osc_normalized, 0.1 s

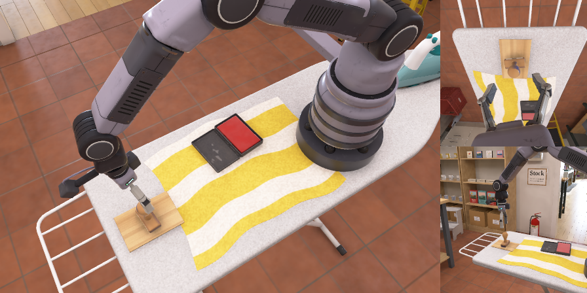R 509 -47 1002, -10 6 -99, 25 -97 -8, 69. Camera 546 326 1658, -30 -48 -82, -85 53 0

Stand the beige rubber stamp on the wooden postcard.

[0.002, -0.001, 0.056, 0.000, 0.000, 0.000, -0.50]
